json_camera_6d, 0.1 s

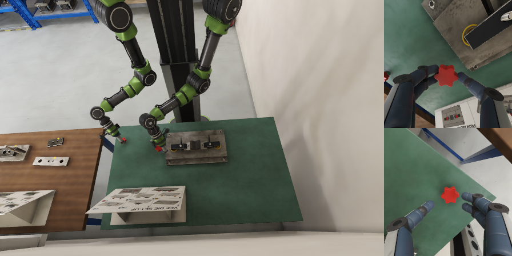R -464 66 1208, 7 47 88, -67 -63 39, 52, tips 0 -35 145, 12 34 146, -12 34 146. L -194 120 1118, -10 49 86, 75 61 -26, 34, tips 0 26 145, 12 -25 146, -12 -26 146. Base. Camera 1997, -6 -47 -88
{"right": {"position": [-0.464, 0.066, 1.208], "rotation": [-0.737, 0.617, -0.277, -0.673, -0.628, 0.391], "gripper": 0.052, "thumb": [0.000, -0.035, 0.145], "index": [0.012, 0.034, 0.146], "middle": [-0.012, 0.034, 0.146]}, "left": {"position": [-0.194, 0.120, 1.118], "rotation": [0.659, -0.617, 0.430, 0.745, 0.612, -0.264], "gripper": 0.034, "thumb": [0.000, 0.026, 0.145], "index": [0.012, -0.025, 0.146], "middle": [-0.012, -0.026, 0.146]}, "base": [0.000, 0.000, 0.000]}

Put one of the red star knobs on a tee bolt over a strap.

{"right": {"position": [-0.464, 0.066, 1.208], "rotation": [-0.737, 0.617, -0.277, -0.673, -0.628, 0.391], "gripper": 0.052, "thumb": [0.000, -0.034, 0.145], "index": [0.012, 0.033, 0.146], "middle": [-0.012, 0.034, 0.146]}, "left": {"position": [-0.182, 0.129, 1.107], "rotation": [0.477, -0.714, 0.513, 0.868, 0.473, -0.149], "gripper": 0.019, "thumb": [0.000, 0.013, 0.141], "index": [0.012, -0.015, 0.144], "middle": [-0.012, -0.015, 0.144]}, "base": [0.000, 0.000, 0.000]}
